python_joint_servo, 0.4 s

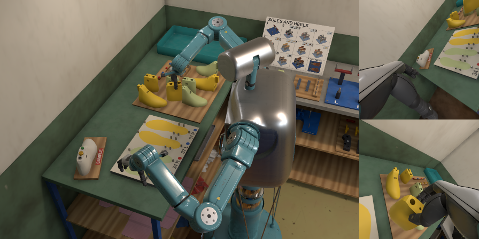R joints 119 51 -118 121 71 -101 133, 447 -320 1039, -1 0 -100, 38 -92 0, 34, tips 15 23 125, 21 71 125, 5 72 125. L joints 41 69 -11 115 83 -83 2, 450 350 1098, 0 0 -100, -87 50 0, 96, tips 15 12 123, 21 -106 124, 4 -106 125. Torso joints 335. Base. Camera 41 1224 2246, 18 -72 -67, -98 -22 -3
right.servo_j([2.084, 0.898, -2.064, 2.111, 1.238, -1.755, 2.327])
right.gripper.move(0.034)
right.move_thumb(0.015, 0.023, 0.125)
right.move_index(0.021, 0.071, 0.125)
right.move_middle(0.005, 0.072, 0.125)
left.servo_j([0.709, 1.204, -0.193, 2.010, 1.445, -1.442, 0.032])
left.gripper.move(0.096)
left.move_thumb(0.015, 0.012, 0.123)
left.move_index(0.021, -0.106, 0.124)
left.move_middle(0.004, -0.106, 0.125)
torso.move(0.335)
base.move(0.000, 0.000, 0.000)

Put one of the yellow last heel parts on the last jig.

right.servo_j([2.101, 0.922, -2.073, 2.184, 1.123, -1.620, 2.102])
right.gripper.move(0.019)
right.move_thumb(0.019, 0.062, 0.110)
right.move_index(0.020, 0.045, 0.116)
right.move_middle(0.005, 0.058, 0.121)
